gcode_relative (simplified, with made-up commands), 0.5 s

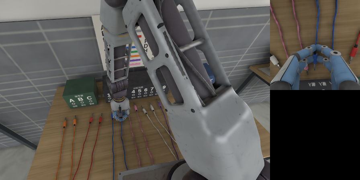R 629 188 25, -6 1 -100, 3 100 0, 0, tips 18 -2 147, 18 7 147, -18 11 145, -18 -11 145. Base. Head -10 47. Camera 251 176 637, 67 -12 -73, -17 -99 0

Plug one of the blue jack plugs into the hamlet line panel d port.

G91 G1 X7.0 Y-66.2 Z65.3 A-0.4 B-0.1 C0.5 S0.0
